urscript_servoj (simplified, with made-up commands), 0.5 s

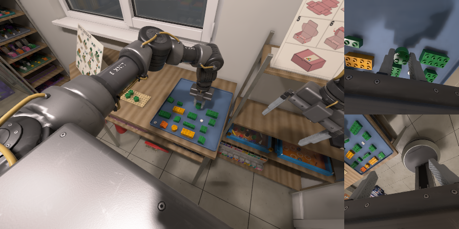R joints 135 22 -130 115 -41 32 -157, 468 -131 286, -5 21 -98, -32 -93 -19, 110. L joints 90 11 -112 61 -70 10 -31, 630 170 49, 0 1 -100, 12 -99 -1, 30. Torso joints 712. Camera 115 37 621, 53 31 -79, 51 -86 0
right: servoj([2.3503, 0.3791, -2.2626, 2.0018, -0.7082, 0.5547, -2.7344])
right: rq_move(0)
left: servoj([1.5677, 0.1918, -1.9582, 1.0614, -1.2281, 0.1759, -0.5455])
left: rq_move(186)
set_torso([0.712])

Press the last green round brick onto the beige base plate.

right: servoj([2.3508, 0.3806, -2.2631, 2.0030, -0.7082, 0.5541, -2.7348])
left: servoj([1.6447, 0.4950, -1.9351, 1.3354, -1.2675, 0.1386, -0.6067])
left: rq_move(254)
